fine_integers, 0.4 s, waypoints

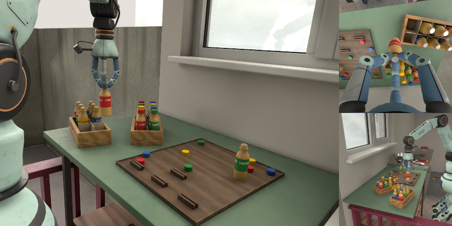R 388 283 240, 0 -1 -100, 64 77 0, 12, tips 0 -15 147, 12 7 147, -11 7 146. Base. Camera -105 -475 382, 71 65 -26, 68 -73 6
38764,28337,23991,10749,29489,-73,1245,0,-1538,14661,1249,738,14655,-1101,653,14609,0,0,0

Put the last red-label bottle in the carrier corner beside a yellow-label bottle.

35768,35572,21785,11103,29396,-57,0,0,-143,13960,-143,-374,13754,201,-248,13808,8,14,1
